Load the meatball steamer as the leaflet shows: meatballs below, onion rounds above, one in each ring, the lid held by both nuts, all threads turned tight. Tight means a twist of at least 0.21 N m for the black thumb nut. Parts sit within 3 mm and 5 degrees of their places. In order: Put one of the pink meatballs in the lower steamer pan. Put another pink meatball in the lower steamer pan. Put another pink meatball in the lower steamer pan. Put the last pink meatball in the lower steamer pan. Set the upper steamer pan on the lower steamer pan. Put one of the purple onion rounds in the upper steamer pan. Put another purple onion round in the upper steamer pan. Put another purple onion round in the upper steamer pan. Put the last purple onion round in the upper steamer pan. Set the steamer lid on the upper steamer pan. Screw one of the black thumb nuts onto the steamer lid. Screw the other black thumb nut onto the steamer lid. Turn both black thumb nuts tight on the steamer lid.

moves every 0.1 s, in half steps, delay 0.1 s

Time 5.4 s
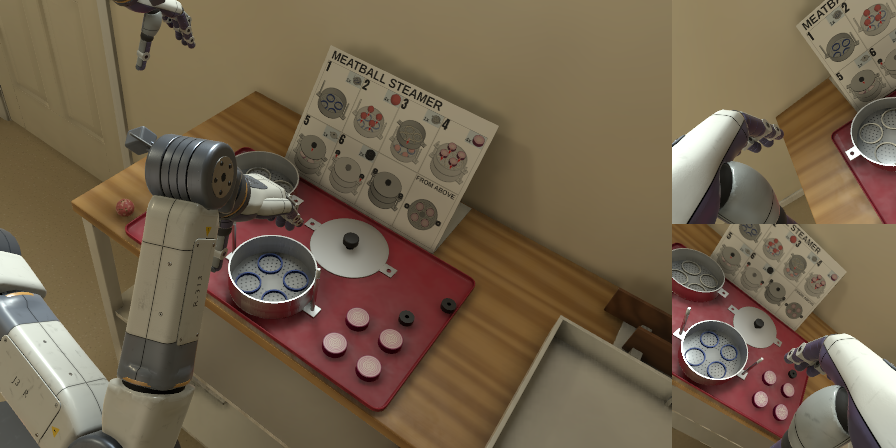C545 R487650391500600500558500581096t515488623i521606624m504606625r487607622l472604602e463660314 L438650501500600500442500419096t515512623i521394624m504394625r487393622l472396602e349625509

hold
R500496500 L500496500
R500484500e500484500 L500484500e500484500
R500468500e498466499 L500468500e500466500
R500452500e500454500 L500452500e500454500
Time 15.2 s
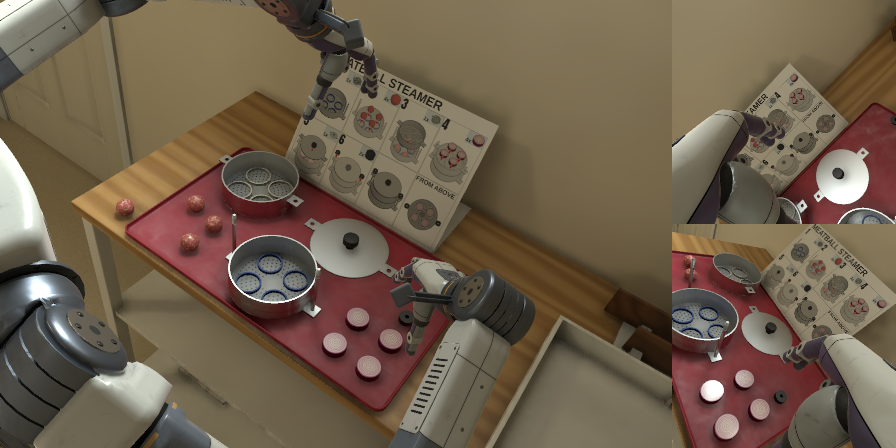C545 R547679388484598508491491599096t515488623i523606624m506606625r490540566l479539560e522662295 L516623438500600500425500434096t515512623i523394624m506394625r490460566l479461560e430599467

R486514554497480487500e523480539
R487512547497482487500e520480535
R489510539497484489500e516482531
R492508534497484489500e515480528
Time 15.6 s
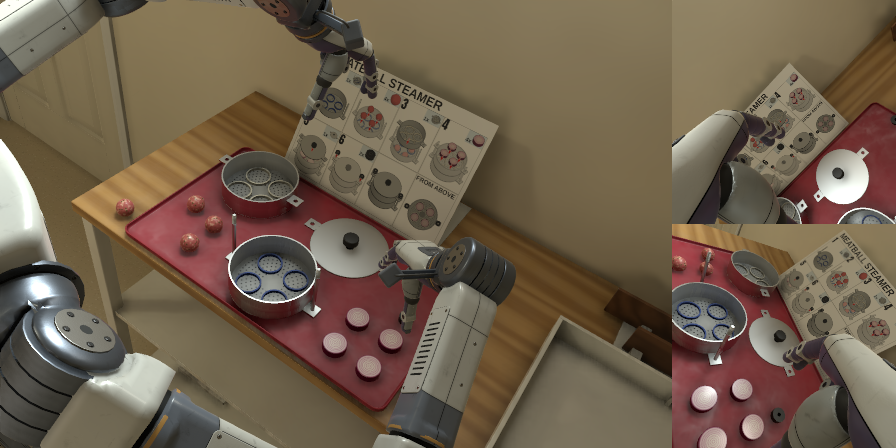C545 R545682398492600503478495597096t515488623i523606624m506606625r490540566l479539560e527658302 L516623438500600500425500434096t515512623i523394624m506394625r490460566l479461560e430599467

R494508529498486490500e513482523
R494508524498490490500e511484519
R495506518497492492500e508486515
R497504514498492495500e507488513
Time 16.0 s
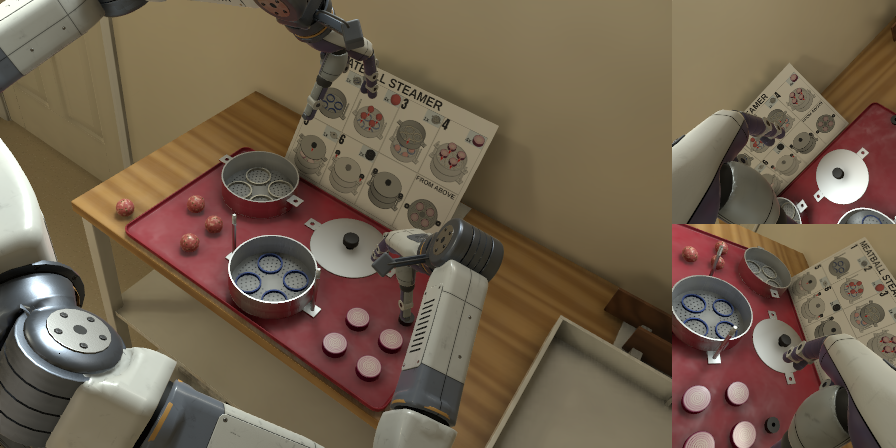C545 R544683403498600501469499595096t515488623i523606624m506606625r490540566l479539560e529655307 L516623438500600500425500434096t515512623i523394624m506394625r490460566l479461560e430599467

R499502511499494497500e504492509
R499502506499498497500
hold
hold
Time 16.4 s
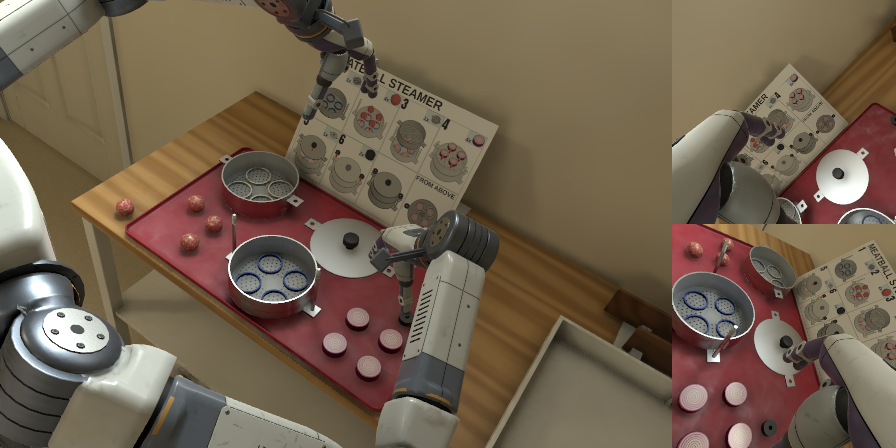C545 R544684405500600500467500594096t515488623i523606624m506606625r490540566l479539560e530654308 L516623438500600500425500434096t515512623i523394624m506394625r490460566l479461560e430599467

hold
L477522515500504500500t500491501i501513501m500509500
L450546531500508500500t500488501i501515501m500512500
L432566546500510500500t500487501i500513500m500512500
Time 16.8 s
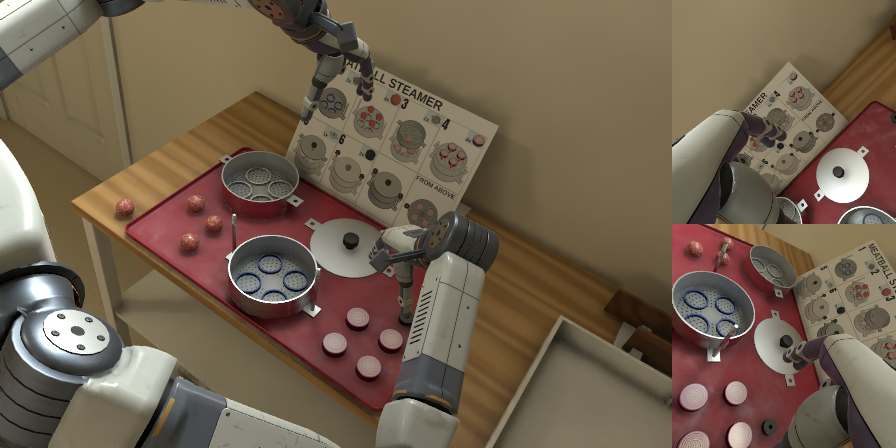C545 R544684404500600500467500594096t515488623i523606624m506606625r490540566l479539560e530654308 L511628441500600500423500436086t515504624i524406626m506402625r490460566l479461560e426602472

L427572550500510500500t500488500i500511500m500512500
L426578548499510502500t500487500i500512500m500512500
L430580545499510502500t500488500i500510500m500512500e415552551
L433582542500512500500t500495500i500505500m500505500e410546544
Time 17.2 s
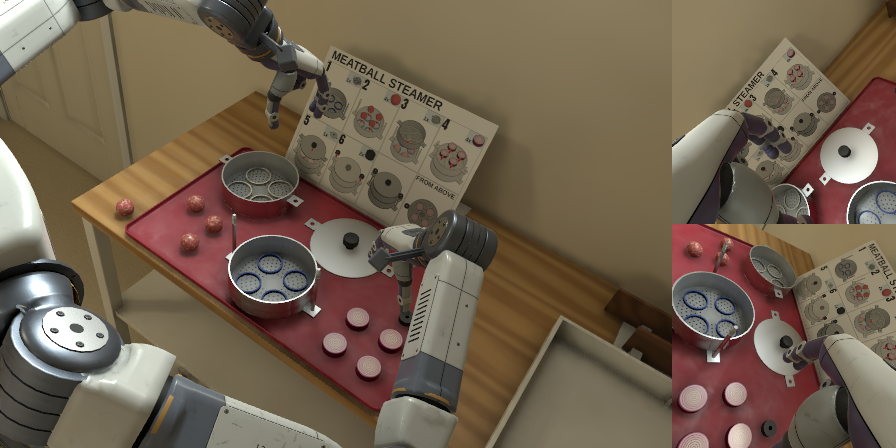C545 R544684405500600500467500594096t515488623i523606624m506606625r490540566l479539560e530654308 L496643451500600500419500442056t515489624i524420625m506416625r490460566l479461560e410613484

L433584542500512500500t500497500i500502500m500505500
L433586542499510502500t500497500m500504500
L436586541499510502500i500502500m500502500r500500499l500500499
L440590539500512500500t500489499i499506499m500505499r500500497l500500498
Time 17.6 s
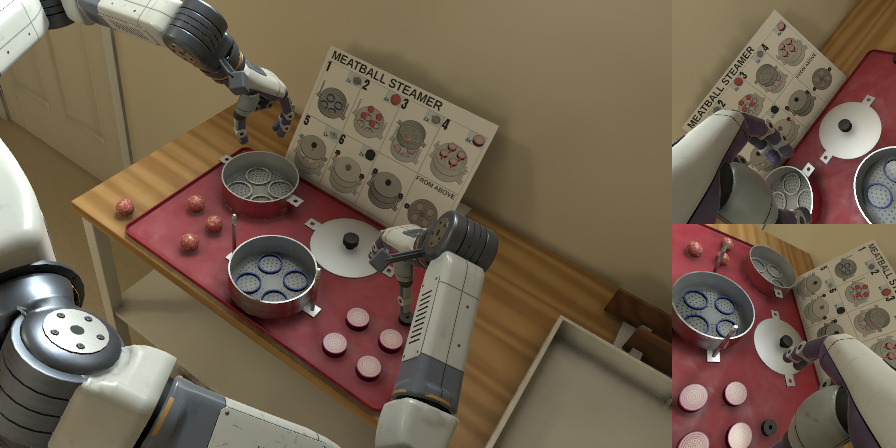C545 R544684405500600500467500594096t515488623i523606624m506606625r490540566l479539560e530654308 L483660459500600500414500448049t515485624i524422625m506422625r490460566l479461560e391623490

L443594536500512500500t500497500i500502500m500502500r500500499l500499500
L447596533500510500500t500501500i500498500m501500500r500500501l500500501
L450598533500510500500m500498500l500500501e422538498
L453602530500510500500e428534495
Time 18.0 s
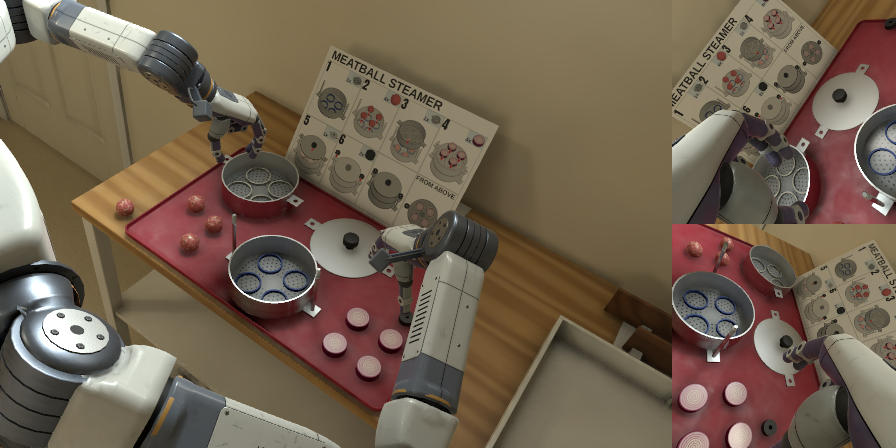C545 R544684404500600500467500594096t515488623i523606624m506606625r490540566l479539560e530654308 L471682467500600500410500456046t515483624i524422625m506422625r490460566l479461560e374633491

L458604525500512500500e441530492
L464608522500512500500
L472606519500510500500
L480606512500510500500
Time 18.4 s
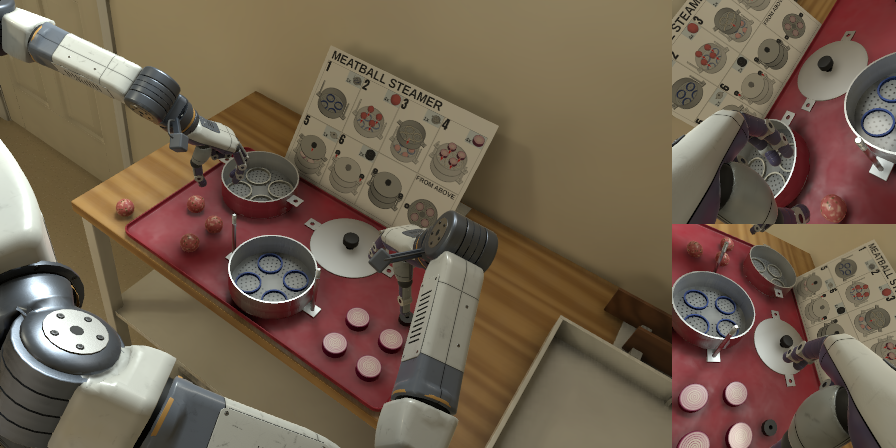C545 R544684404500600500467500594096t515488623i523606624m506606625r490540566l479539560e530654308 L464704471500600500407500464047t515484624i524422625m506422625r490460566l478461560e364639490

L487596507500508500500
L494560504500506500500
L499522502
hold
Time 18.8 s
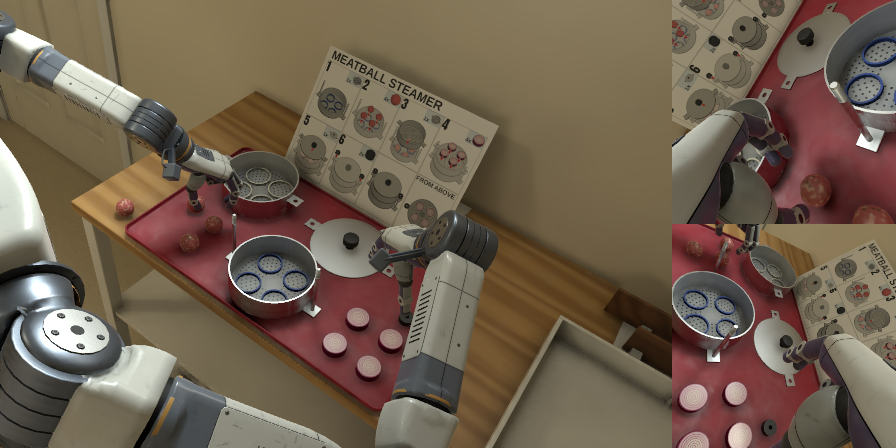C545 R544684405500600500467500594096t515488623i523606624m506606625r490540566l479539560e530654308 L463715472500600500406500467047t515484624i524422625m506422625r490460566l478461560e363644488

hold
L501534498
L501566498e513526496
L498574499e514528494
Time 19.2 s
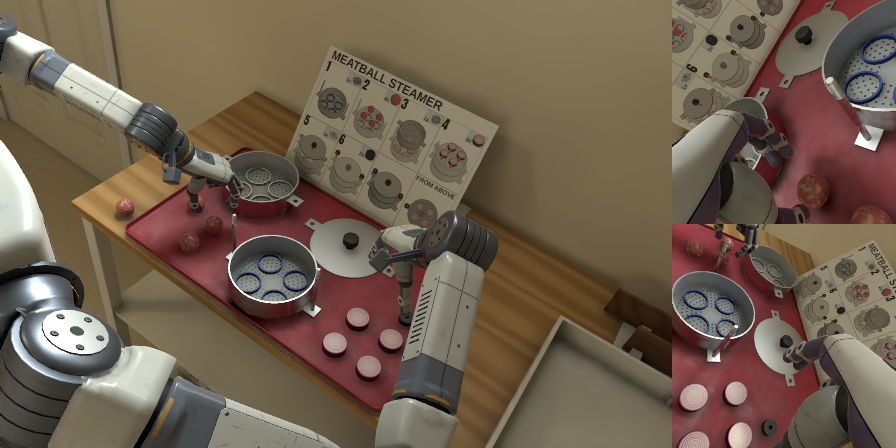C545 R544684404500600500467500594096t515488623i523606624m506606625r490540566l479539560e530654308 L463721472499600500406499467047t515484624i524422625m506422625r490460566l478461560e364647488

L499556502
L500530500
hold
L500500500
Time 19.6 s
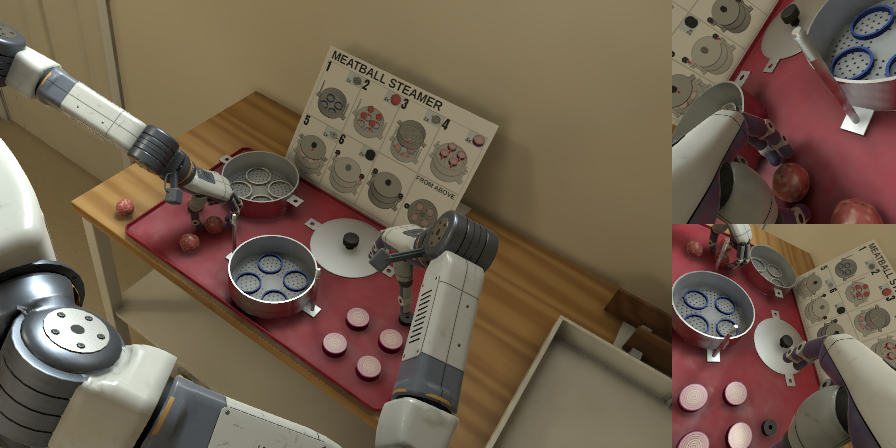C545 R544684404500600500467500594096t515488623i523606624m506606625r490540566l479539560e530654308 L463728472500600500406500467047t515484624i524422625m506422625r490460566l478461560e366650487

hold
hold
L500500500t500494500i500505500m500504500
hold
Li500505500m500504500
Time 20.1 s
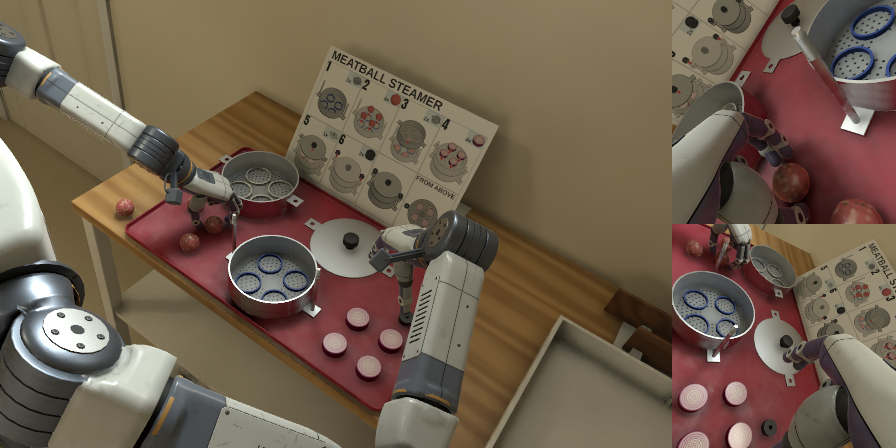C545 R544684404500600500467500594096t515488623i523606624m506606625r490540566l479539560e530654308 L463728472500600500406500467040t515480624i524426625m506425625r490460566l478461560e366650487

Lt500496500i500505500m500504500
Lm500504500
Lt500499500i500501500m500501500
Lt500494499i500502500m500502500r500500499l500500499
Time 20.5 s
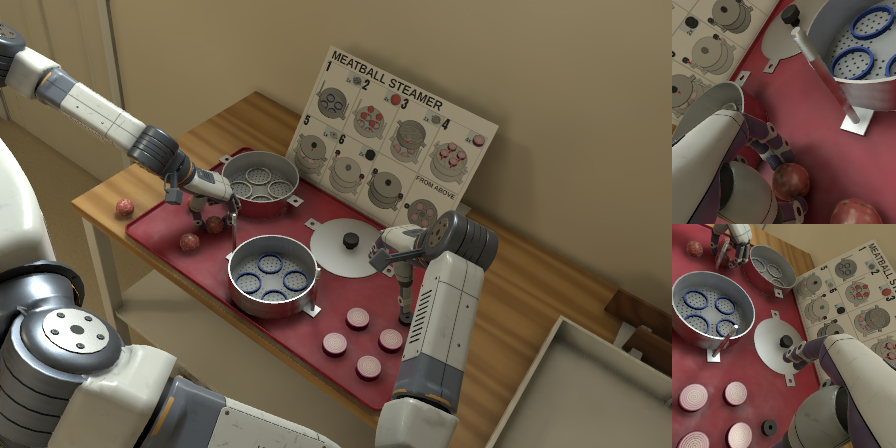C545 R544684404500600500467500594096t515488623i523606624m506606625r490540566l479539560e530654308 L463728472500600500406500467033t515477624i524430625m506429625r490460566l478461560e366650487

Lt501489498i499505499m500504499r500500497l501500497
L500490500t501488498i499506499m500505499
L500470500m500505499r500500497l501499497
L505442496t500495499m500503500r500500497l501499497
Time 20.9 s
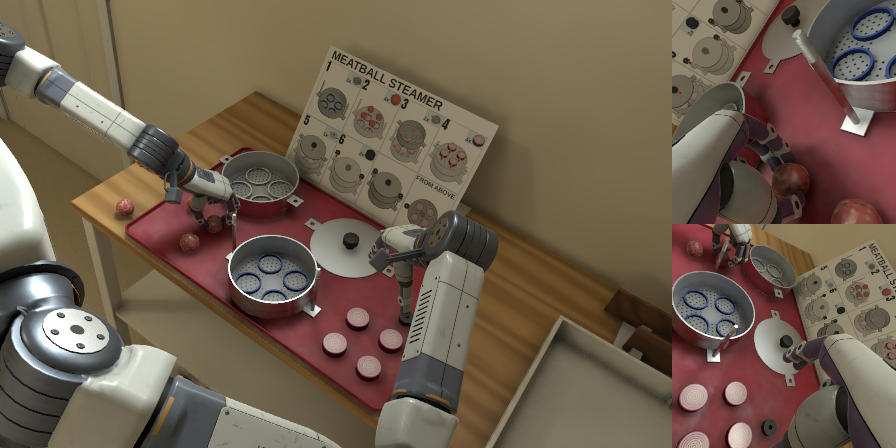C545 R544684404500600500467500594096t515488623i523606624m506606625r490540566l479539560e530654308 L463726472500600500406500467023t516470624i523432625m506432624r490460563l479461557e365649487

L509416491500502500500t500498500i500503500m500502500
L517402480500504500500t500499500i500502500m500501500r500500497l500500498
L524398470500504500500t500499500r499499498l499499499e519460512
L534408455500504500500t500499500i500502500r499499500e539468511
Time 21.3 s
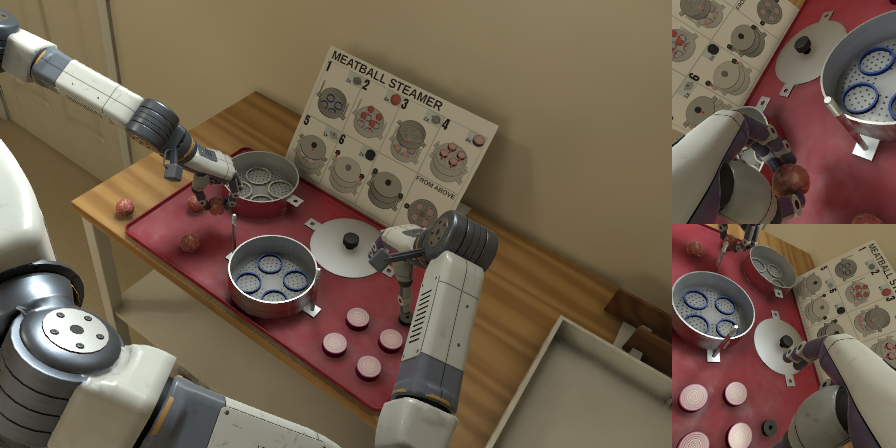C545 R544684404500600500467500594096t515488623i523606624m506606625r490540566l479539560e530654308 L466708468500600500405500469025t516472624i523432625m506432625r490460560l479460554e366642489

L544418444r500499502l500500502e558476510
L553434433500504500500t500499500e576486505
L559448425m500501500r500500502l501501502e592494500
L564468418500504500500r500500502l501501502e602502494
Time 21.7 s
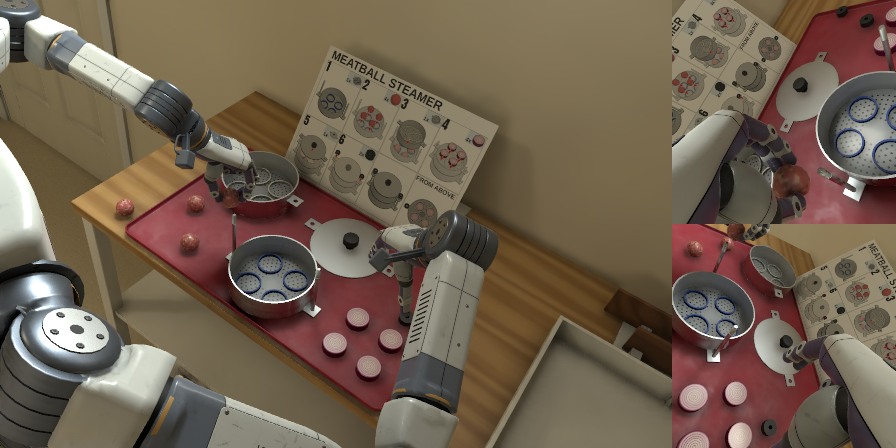C545 R544684404500600500467500594096t515488623i523606624m506606625r490540566l479539560e530654308 L476693455500600500404500471027t515474625i523433626m506432625r490459562l479460556e380639490

L568486416499504502500e608508486
L568506416r500500502e608516477
L565526417500504500500l500500501e604524468
L559550425
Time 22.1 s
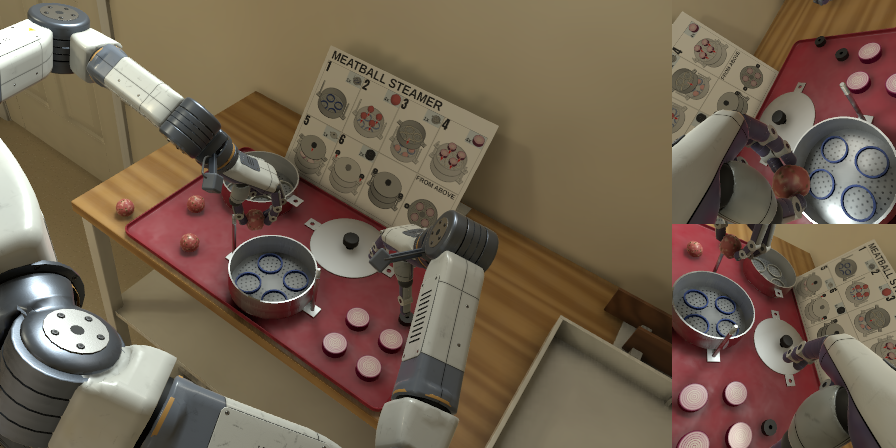C545 R544684404500600500467500594096t515488623i523606624m506606625r490540566l479539560e530654308 L489694438499600500404499473027t515474625i523433626m506432625r490459564l479461558e402642486

L549568435501504498500
L536582451
L522588471
L511572488498502499500r500500501
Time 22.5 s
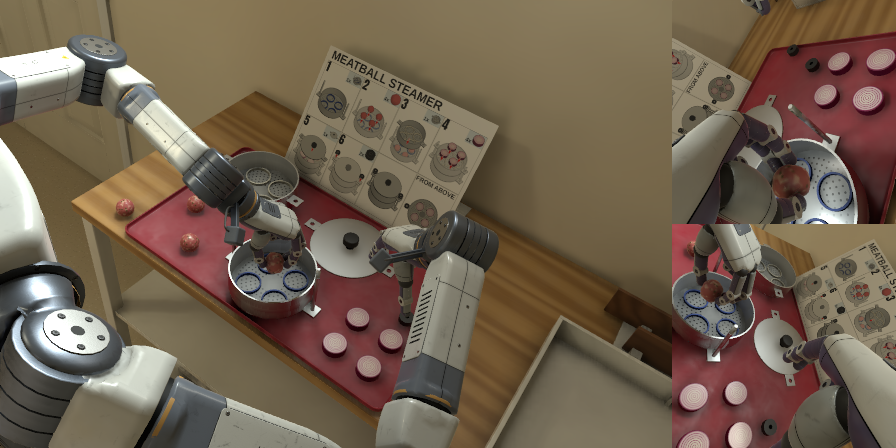C545 R544684404500600500467500594096t515488623i523606624m506606625r490540566l479539560e530654308 L497709427500600500403500475027t515474625i523433626m506432625r490459564l479461558e413652479

L502538496l500500501e501514494
hold
hold
hold
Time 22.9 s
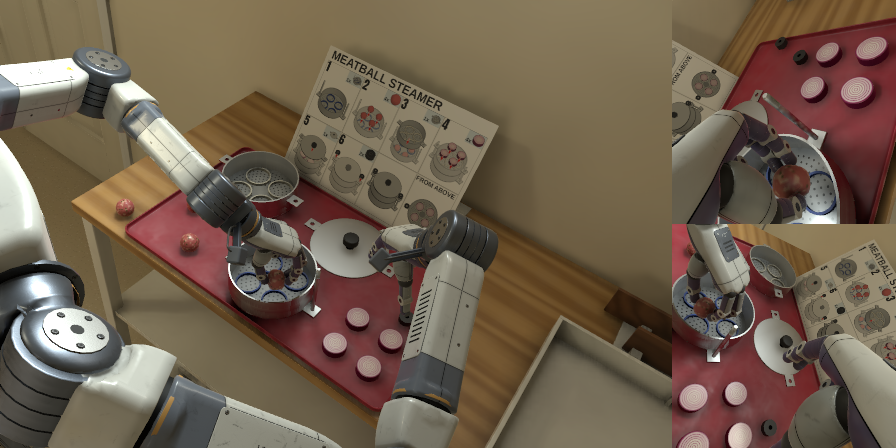C545 R544684404500600500467500594096t515488623i523606624m506606625r490540566l479539560e530654308 L498714427500600500403500476027t515474625i523433626m506432625r490459565l479461559e413654478

L500524500
L500546500
L500556500
L502546501
